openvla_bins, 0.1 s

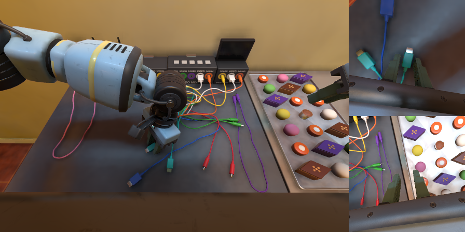R 346 -42 329, -1 25 97, 100 0 1, 27. L -65 93 441, -27 70 66, -58 -67 46, 28. Base. Head 0 55. Camera 430, 0 -57 -82

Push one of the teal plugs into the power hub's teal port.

128 128 128 128 128 128 62 128 128 128 128 128 128 1 128 128 128 128 128
